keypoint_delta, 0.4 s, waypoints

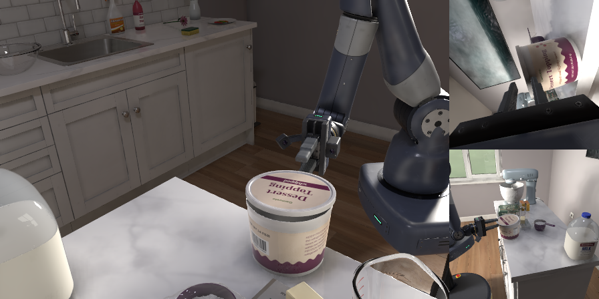R 122 365 644, -43 0 -91, 0 100 0, 30. Camera 487, -2 45 89, 100 5 0

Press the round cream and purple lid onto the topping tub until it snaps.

R505494512500499499500499499
